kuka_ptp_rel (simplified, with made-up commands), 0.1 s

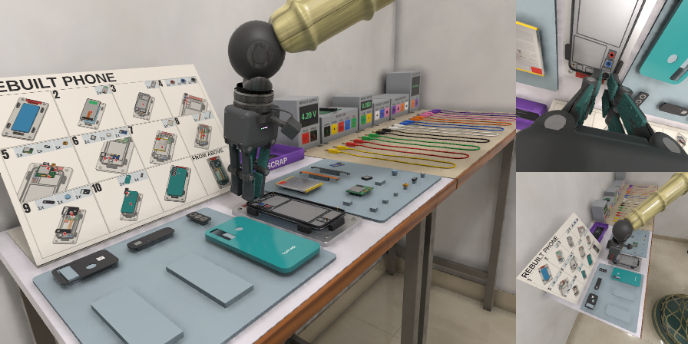R joints 137 22 40 97 -56 -58 51, 809 -102 929, 21 -1 -98, 3 100 -1, 12. Torso joints 442. Camera 370 319 1140, 67 -69 -29, -73 -68 -7

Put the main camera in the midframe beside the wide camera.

PTP_REL {A1 -0.02, A2 -0.04, A3 -0.06, A4 0.12, A5 -0.04, A6 0.16, A7 0.11}
GRIP(10.0)
